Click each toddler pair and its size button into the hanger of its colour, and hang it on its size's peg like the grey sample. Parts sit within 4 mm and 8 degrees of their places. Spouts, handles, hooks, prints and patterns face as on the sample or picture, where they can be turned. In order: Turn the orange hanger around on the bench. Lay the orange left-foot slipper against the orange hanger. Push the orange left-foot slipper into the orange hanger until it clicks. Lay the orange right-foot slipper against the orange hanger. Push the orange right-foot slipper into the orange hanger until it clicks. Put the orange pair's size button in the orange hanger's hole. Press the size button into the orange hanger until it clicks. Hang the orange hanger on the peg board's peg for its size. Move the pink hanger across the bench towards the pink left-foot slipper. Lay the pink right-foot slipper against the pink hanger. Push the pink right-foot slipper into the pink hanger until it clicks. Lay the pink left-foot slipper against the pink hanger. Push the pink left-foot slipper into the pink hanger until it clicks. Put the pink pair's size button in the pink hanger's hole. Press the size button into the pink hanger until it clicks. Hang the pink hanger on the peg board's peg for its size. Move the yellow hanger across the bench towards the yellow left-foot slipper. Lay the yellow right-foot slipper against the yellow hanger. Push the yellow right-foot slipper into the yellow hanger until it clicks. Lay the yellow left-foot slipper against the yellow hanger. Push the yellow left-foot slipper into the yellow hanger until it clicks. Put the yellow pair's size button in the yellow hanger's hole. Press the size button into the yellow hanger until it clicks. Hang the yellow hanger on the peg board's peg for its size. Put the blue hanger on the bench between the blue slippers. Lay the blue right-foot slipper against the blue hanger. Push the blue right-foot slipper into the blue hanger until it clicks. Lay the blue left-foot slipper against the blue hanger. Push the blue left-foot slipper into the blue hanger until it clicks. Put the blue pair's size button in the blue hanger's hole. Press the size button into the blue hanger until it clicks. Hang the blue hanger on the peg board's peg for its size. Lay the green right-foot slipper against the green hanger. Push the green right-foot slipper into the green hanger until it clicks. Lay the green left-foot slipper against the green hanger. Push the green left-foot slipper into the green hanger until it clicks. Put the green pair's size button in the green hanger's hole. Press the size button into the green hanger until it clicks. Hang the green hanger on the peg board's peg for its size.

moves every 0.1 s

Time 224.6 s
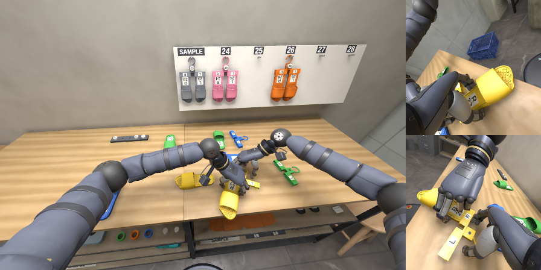C540 R545631335493596474403499524061t515509624i523584626m506585625r490540566l479539560e618580281 L530631319503600508406500535056t518489624i525417625m507419626r490457556l478459551e431589305 E499540

L499499500t499503500i500498500m500497500
Ri502501500 L499497500i500498500
L500490500
Ri499500500 L500481499t499500500m500499500r500501502l500501502
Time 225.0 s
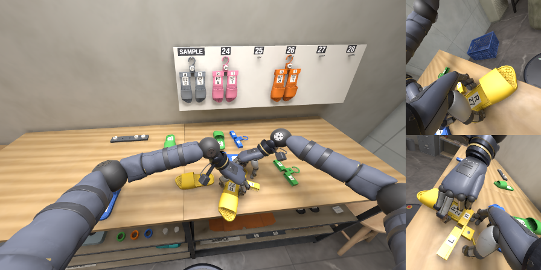C540 R545631335493596474403499524061t515509624i526585626m506585625r490540566l479539560e618580281 L530629319503600508406500535061t517492624i525415625m507416626r490457556l478459551e431588306 E499540

L499471497i499500500m499499500r500502506l501502505
L494469491t498499500r500501504l500501504
L485478477r500503504
Rm501500500 L478488466r500502504l500500502
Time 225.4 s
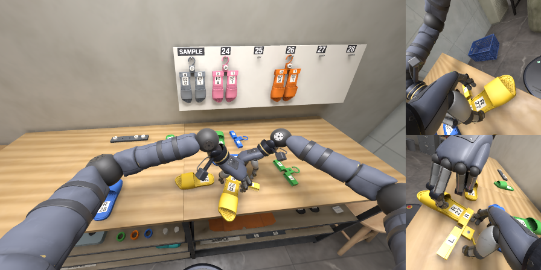C540 R545631335493596474403499524061t515509624i524585626m506585625r490540566l479539560e618580281 L527618314503600508406500535061t515491624i524415625m506415626r490459561l478460555e427583307 E499540

L474496461501500499500
L474500460
L475504460r500500502l500500502e472503489
L478511464m500500499
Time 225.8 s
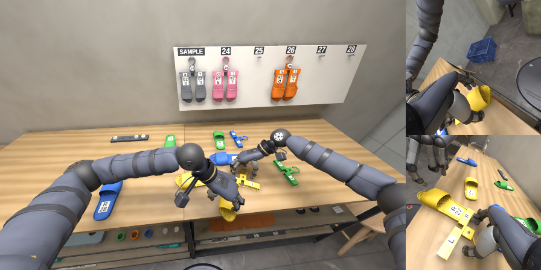C540 R545631335493596474403499524061t515509624i524585626m507585625r490540566l479539560e618580281 L516617297504599510406500535061t515491624i524415625m506415626r490461564l478460557e415585302 E499540

L485524474
L491531485500501500500r500499501l501500501
L496528494
Rm499500500 L500521500
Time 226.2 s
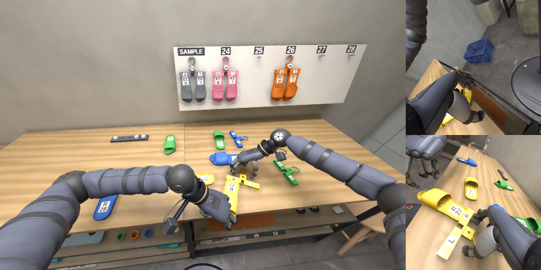C540 R545631335493596474403499524061t515509624i524585626m507585625r490540566l479539560e618580281 L511628289504599510407500536061t515491624i524415625m506415625r490460566l479460559e409591297 E499540

L503512505l500501501
L504505509
L504502512
Ri500499500 L504500514
